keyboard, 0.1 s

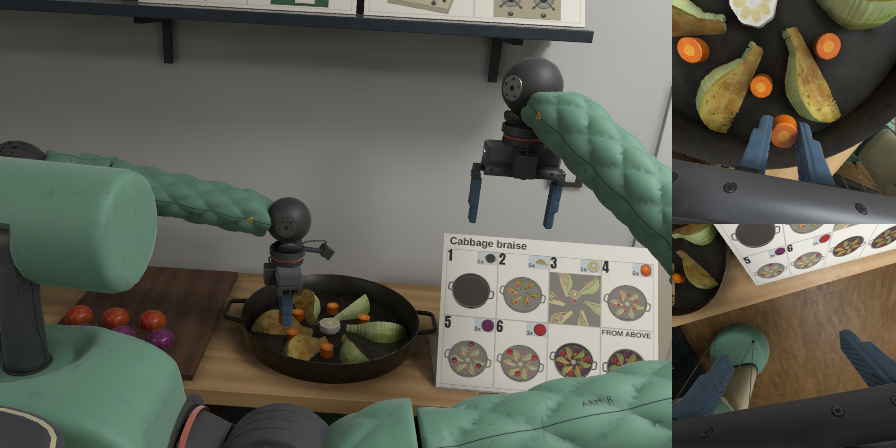R 301 326 915, 0 100 0, 100 0 -9, 110. L -71 621 1079, -1 100 -1, 20 0 -98, 25. Camera 705, 2 36 93, 100 -5 0

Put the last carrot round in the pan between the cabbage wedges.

L> d23 w4 q3 x10
